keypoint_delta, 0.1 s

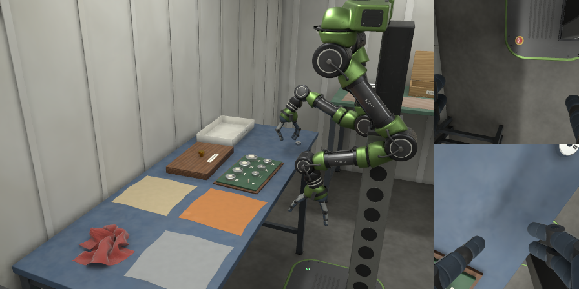R 351 738 1905, 3 100 1, 98 -3 19, 47, tips 0 -33 146, 12 31 147, -12 31 146. L 362 886 1410, -15 98 14, 86 20 -46, 126, tips 0 75 145, 12 -74 147, -12 -74 147. Base. Camera 1690, 0 38 93, 100 1 0

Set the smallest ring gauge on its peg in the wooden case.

R495501507496501497504500502t500500500i500500500m500500500 L500500500500500500500500500 B500500500
